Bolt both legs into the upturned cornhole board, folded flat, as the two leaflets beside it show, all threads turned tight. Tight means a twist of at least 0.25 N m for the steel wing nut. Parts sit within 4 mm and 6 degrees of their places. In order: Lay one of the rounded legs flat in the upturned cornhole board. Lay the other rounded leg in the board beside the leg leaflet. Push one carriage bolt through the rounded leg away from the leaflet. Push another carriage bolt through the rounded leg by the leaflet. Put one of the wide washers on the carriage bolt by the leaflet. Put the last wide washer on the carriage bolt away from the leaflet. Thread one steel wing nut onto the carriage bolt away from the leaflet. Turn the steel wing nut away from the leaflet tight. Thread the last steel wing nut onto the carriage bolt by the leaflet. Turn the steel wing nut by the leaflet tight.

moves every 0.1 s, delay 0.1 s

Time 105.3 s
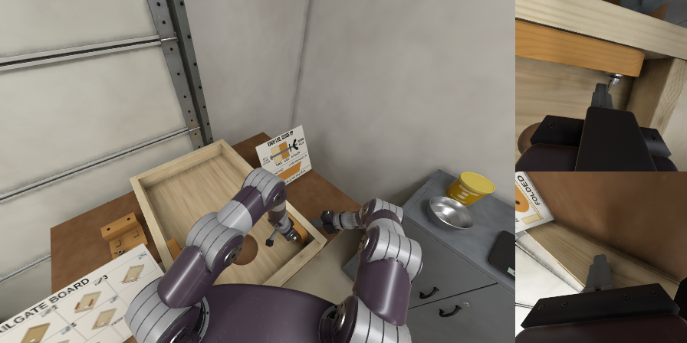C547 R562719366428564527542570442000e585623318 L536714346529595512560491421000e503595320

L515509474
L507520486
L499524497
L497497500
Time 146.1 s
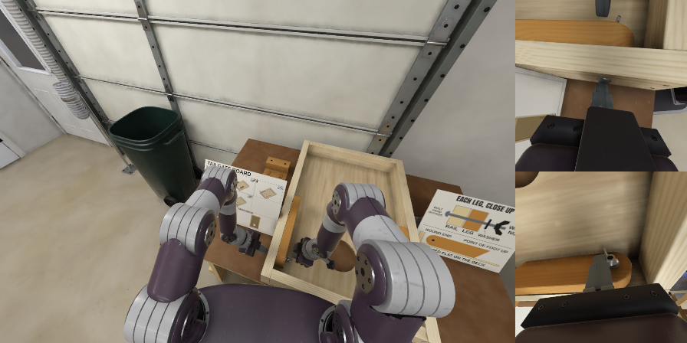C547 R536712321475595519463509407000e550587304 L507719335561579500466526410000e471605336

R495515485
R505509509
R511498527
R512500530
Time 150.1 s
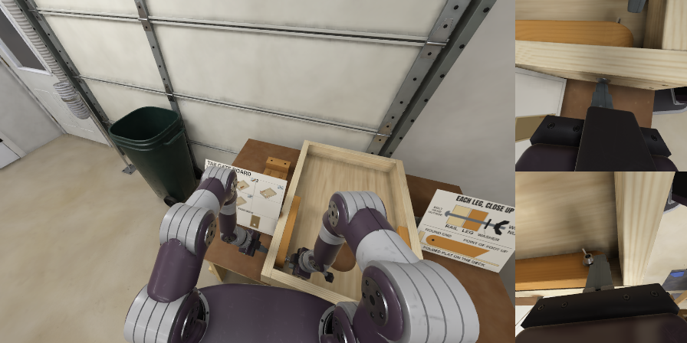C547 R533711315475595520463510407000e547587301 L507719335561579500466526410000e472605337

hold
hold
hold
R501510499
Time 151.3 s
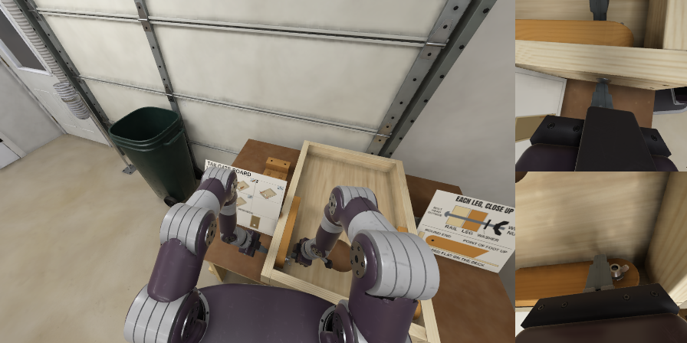C547 R538723328474595518464508407000e553599312 L507720335561579500466526410000e471605336

R499467494
R492467478
R486484461
R488503467
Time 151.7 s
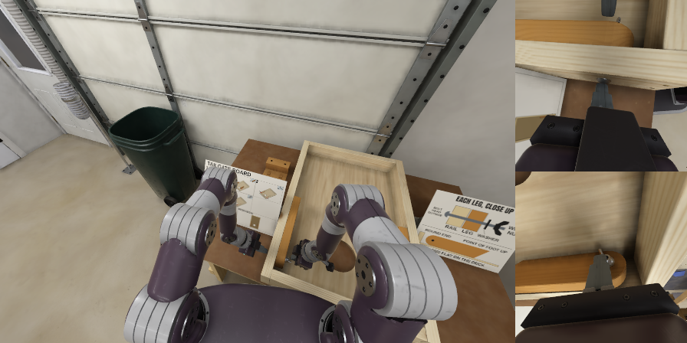C547 R534712319475595519464509407000e550588304 L507720335561579500466526410000e472605336

R495515485
R504509509
R511498527
R512500530
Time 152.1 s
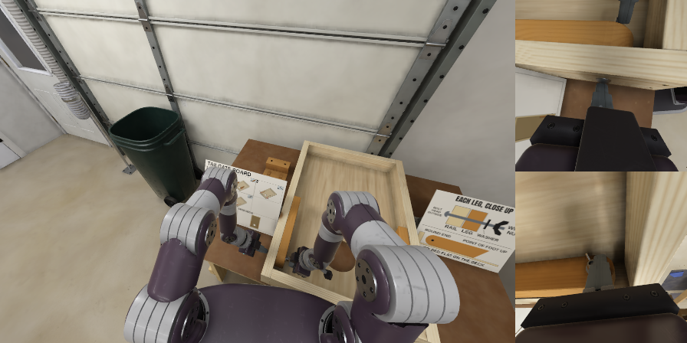C547 R535716321474595519464509407000e551592307 L507720335561579500466526410000e472605337

R511509526
R506519514
R501523501
R500496497
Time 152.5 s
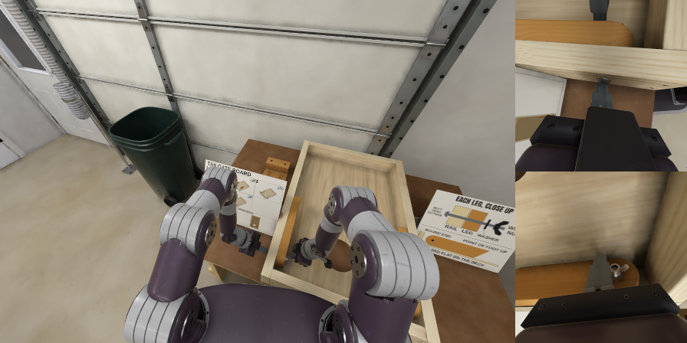C547 R538722328474595518464508407000e553597312 L507720335561579500466526410000e472605336

R499467494
R492467477
R486484461
R488503467
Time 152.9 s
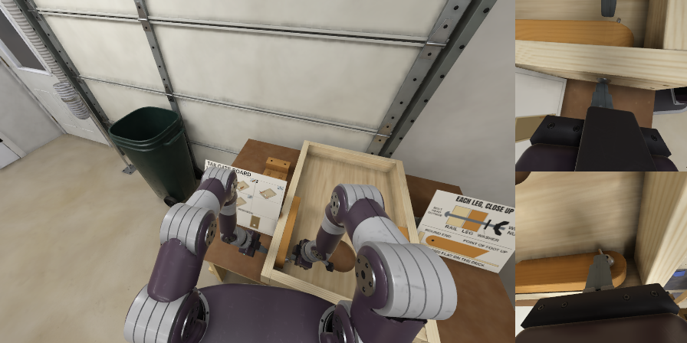C547 R534712319475595519464509407000e549588305 L507720335561579500466526410000e472605336

R495515484
R504509509
R511499527
R512500530
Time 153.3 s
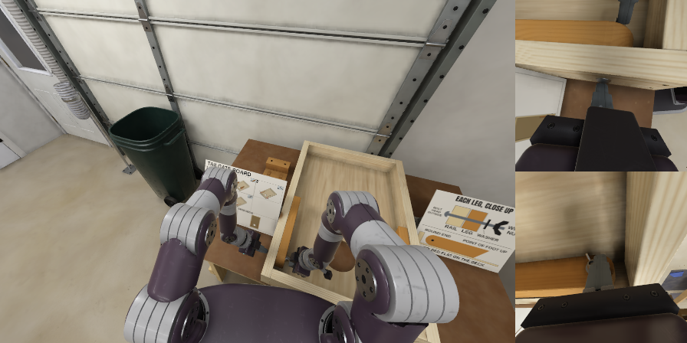C547 R535716321474595519464509407000e550592307 L507720335561579500466526410000e472605337

R511508526
R506519515
R501523501
R500496496
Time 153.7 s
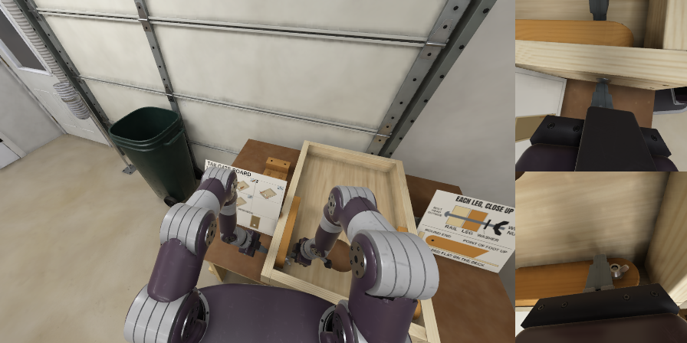C547 R537723328474595518464508407000e553599312 L507720335561579500466526410000e472605336

R499467494
R492467477
R485484460
R488503467
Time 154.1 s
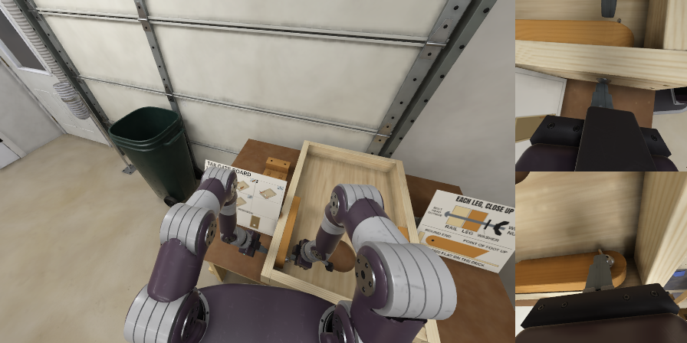C547 R534712319475595519464509407000e549588305 L507720335561579500466526410000e472605336

R495515485
R504509510
R511499527
R513500531
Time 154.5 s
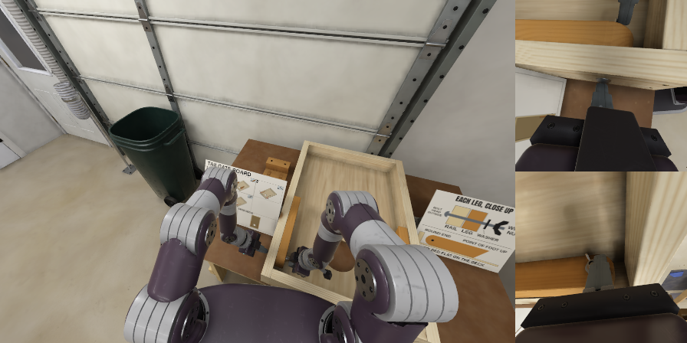C547 R535716322474595519464509407000e550592307 L507720335561579500466526410000e472605337

R511509526
R506519514
R501523500
R500495496
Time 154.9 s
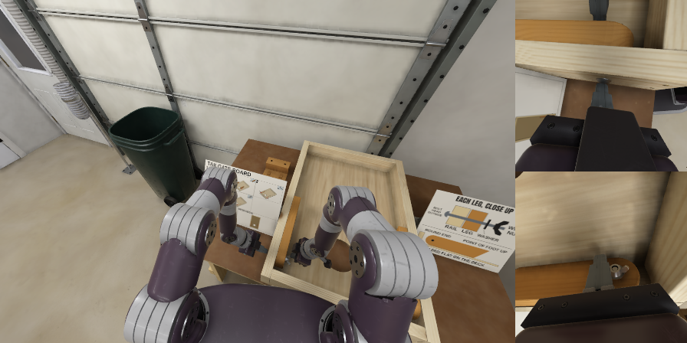C547 R537723328474595518464508407000e552599312 L507720335561579500466526410000e472605336

R499466494
R492467477
R485485461e486485473
R488503468
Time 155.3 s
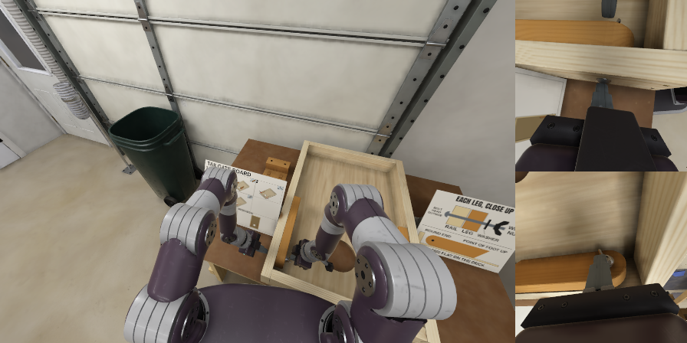C547 R534712319475595519464509407000e549588304 L507719335561579500466526410000e472605336

R494514485
R503509509
R511499527
R513500531
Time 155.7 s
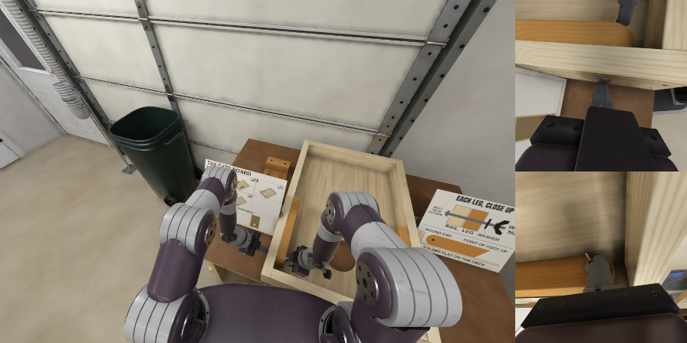C547 R534715320474595519464509407000e548591305 L507719335561579500466526410000e472604337

R511508526
R506517514
R501523501
R501516497
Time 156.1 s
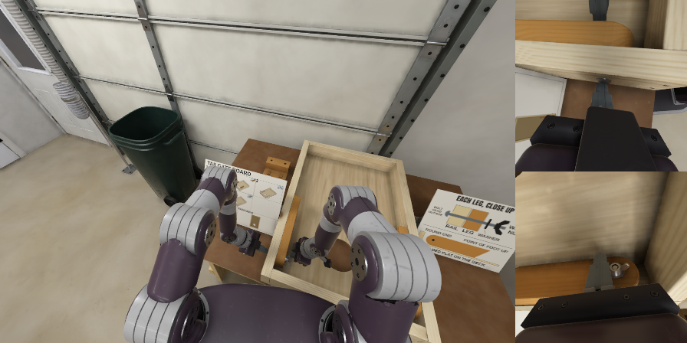C547 R537721328474595518464508407000e552598312 L507719335561579500466526410000e472604336

R503508498
R509508496
R515508493500500499510 L502500500
R512506493501500501508
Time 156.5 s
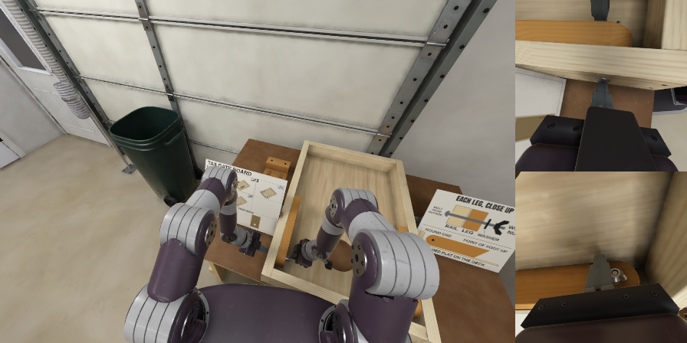C547 R540723327473594519464508407010e556599311 L507719335561579500466526410000e472605336

R503499496502499505512
R497495493504499513500
R494494491506499520531
R494494491507499522500
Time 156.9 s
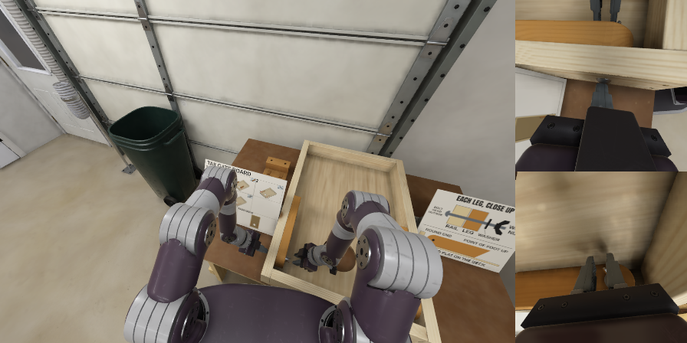C547 R540722325456587524464507407039e566603311 L507719335561579500466526410000e472604336

R494493492507499522505
R496495494506499517500
R497497495504499511500
hold
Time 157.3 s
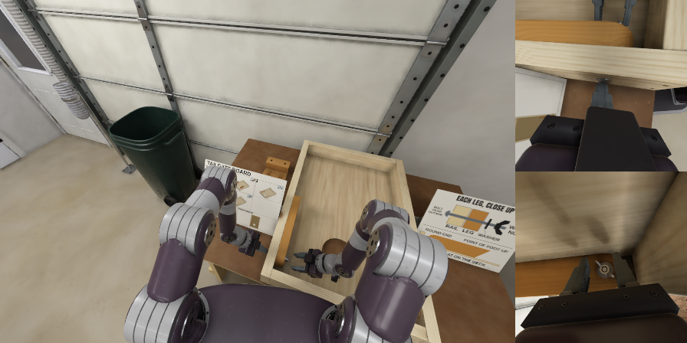C547 R537721322437572529464506407044e576610309 L506719335561579500466526410000e471604336

hold
R500499499
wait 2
R498499500499500501500
R495499501
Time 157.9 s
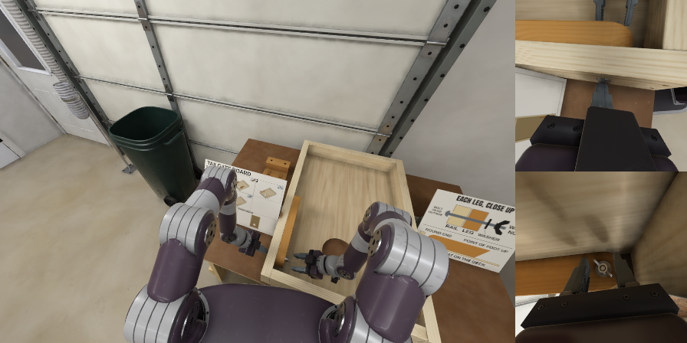C547 R537720322435570529464505407044e578611309 L507719335561579500466526410000e471604336

R490499503498500501500
R488500504497500502500
R490500503
R493499502498501501500
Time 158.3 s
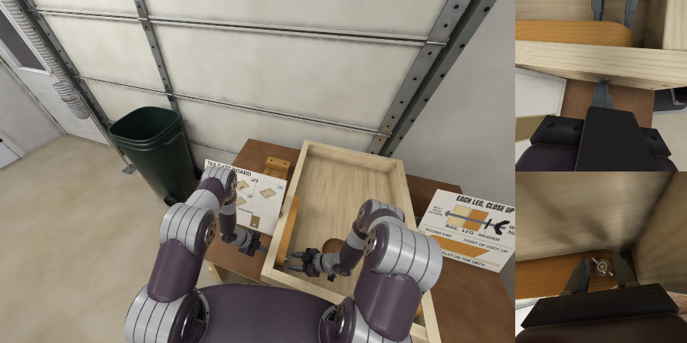C547 R533720323433569527464501407044e574612312 L507719335561579500466526410000e471604336

hold
R499499499500500500500
hold
R500500499500500500466
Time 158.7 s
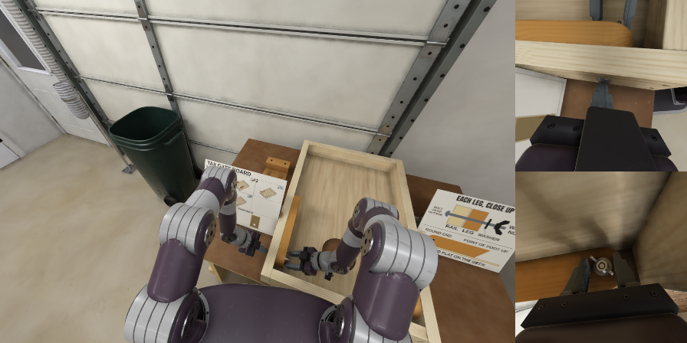C547 R531720324433569526463500407044e573611312 L507719335561579500466526410000e471604336

hold
hold
hold
R500501499498500501500
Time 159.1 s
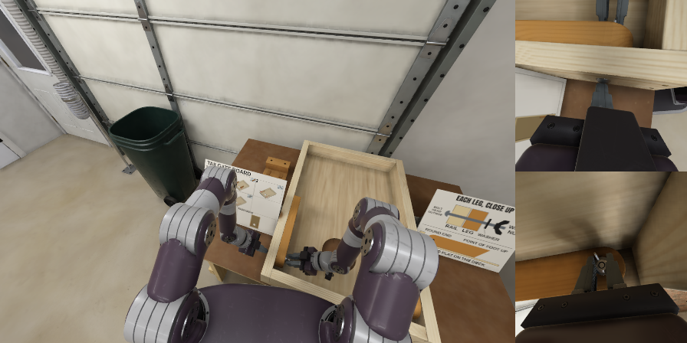C547 R532720324433569526463500407021e573611312 L507719335561579500466526410000e471605337

R500501499495500502500
R499501499491500503500
R499501499487500505500
R499501498484500506500
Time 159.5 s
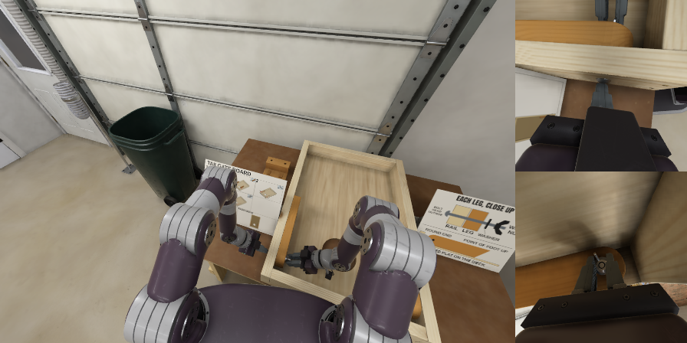C547 R532720324429568518464487408021e574612315 L507719335561579500466526410000e471604336

R499500498484500506500
R498500498484500506500
R498500498483501506500
R498500498483501506500
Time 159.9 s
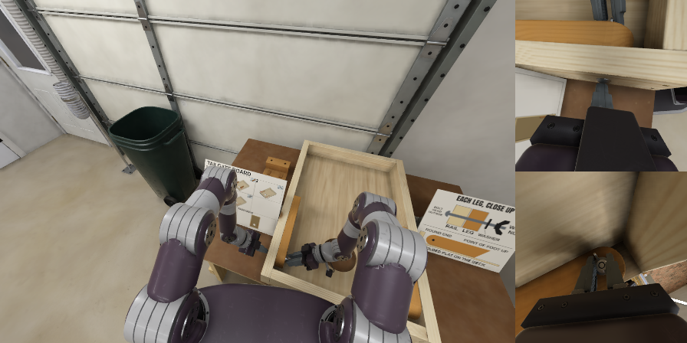C547 R532720323423564501466462414021e576614319 L507719335561579500466526410000e471604336

R498500498483500507500
R498500499483500507500
R498500499483501507500
R498499499484501506500
